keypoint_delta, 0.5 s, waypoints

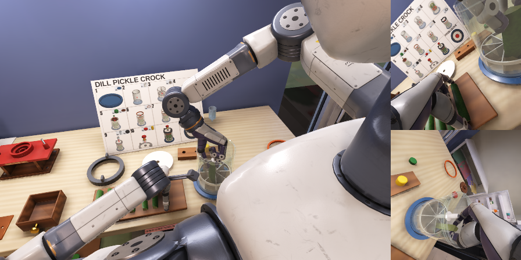R 38 486 434, -1 92 -40, 97 11 22, 4, tips 16 34 124, 15 62 125, 6 43 70, -10 41 62, -22 40 56. L -113 595 416, 0 100 0, 14 0 -99, 72, tips 16 13 123, 16 -105 123, 6 -44 74, -10 -40 66, -21 -39 60. Base. Camera 621, -1 63 78, 100 2 0

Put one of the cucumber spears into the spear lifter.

R501522502503501501494500499t499502500i500498500m500501501r500500500l501500501 L500500500501500496500500505t500500500i500500500m500500500l500500500 B500500500
